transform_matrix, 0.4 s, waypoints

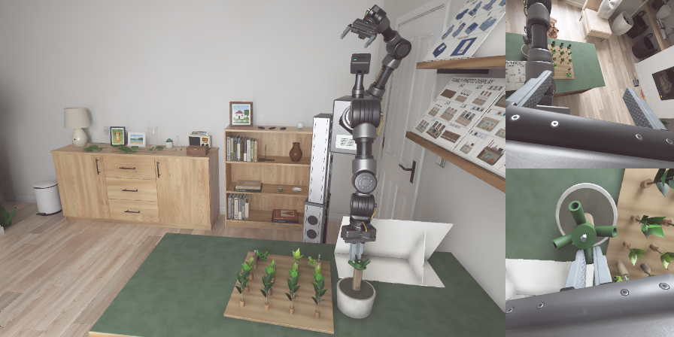R 181 -724 992, 0 1 -100, -84 -54 0, 12. L 30 -177 1772, -32 -74 -59, -93 13 35, 110. Base. Camera 248 -1785 1627, -39 87 -29, 91 41 1
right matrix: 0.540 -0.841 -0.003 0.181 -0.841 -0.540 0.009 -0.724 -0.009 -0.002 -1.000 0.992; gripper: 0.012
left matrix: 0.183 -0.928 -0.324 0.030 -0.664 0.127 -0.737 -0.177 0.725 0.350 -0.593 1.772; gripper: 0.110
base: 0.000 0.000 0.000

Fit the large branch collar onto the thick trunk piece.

right matrix: 0.546 -0.838 -0.001 0.182 -0.838 -0.546 -0.001 -0.724 0.000 0.001 -1.000 0.987; gripper: 0.027
left matrix: 0.187 -0.928 -0.322 0.030 -0.666 0.121 -0.736 -0.176 0.722 0.353 -0.595 1.773
